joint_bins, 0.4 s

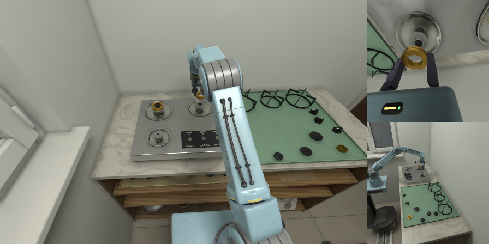R joints -14 48 -13 65 -13 81 -22, 695 79 1029, -1 -1 -100, 0 100 -1, 49. Torso joints 555. Base. Camera 20 180 1542, 68 -4 -73, -5 -100 0

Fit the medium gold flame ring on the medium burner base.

128 132 129 133 132 118 131 143 128 128 128 128
